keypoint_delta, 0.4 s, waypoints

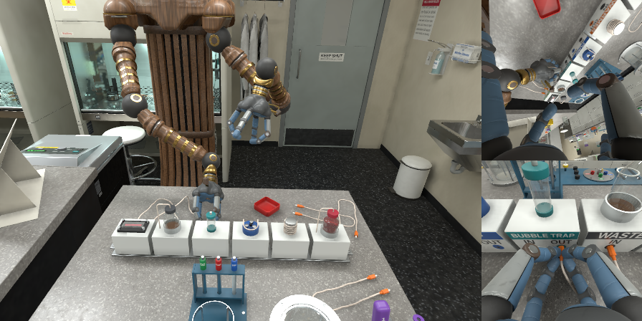R -127 765 890, -2 57 -82, -70 58 42, 10, tips 0 -16 177, 13 0 176, 2 14 177, -16 -2 177. L 22 453 1009, -27 89 -36, 93 15 -35, 35, tips 0 28 162, 146 0 158, 0 -27 162, -146 0 157. Base. Camera 812, 1 47 88, 100 -2 0

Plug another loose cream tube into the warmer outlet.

R500491508513489493485512509t500490502i511500503m499510502r491501502 L466490511547489480536511479t500499500i500500500m500500500r500500500 B500500500
